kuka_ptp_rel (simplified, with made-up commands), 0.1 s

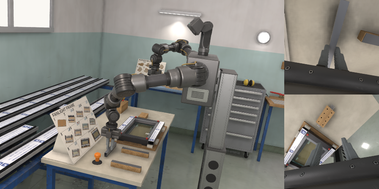R joints 125 66 -126 123 -80 10 3, 399 -441 1127, -1 0 -100, -64 -77 0, 50. L joints 80 28 -122 88 -53 -7 58, 506 261 857, 0 1 -100, -100 3 0, 15. Torso joints 875. Base. Camera 64 1695 1593, 19 -95 -25, -97 -22 11

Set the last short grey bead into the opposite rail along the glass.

R: PTP_REL {A1 -0.04, A2 0.00, A3 -0.02, A4 -0.13, A5 0.02, A6 0.00, A7 -0.13}
L: PTP_REL {A1 1.28, A2 -0.75, A3 0.04, A4 2.01, A5 -0.94, A6 -0.04, A7 -1.51}
L: GRIP(0.3)
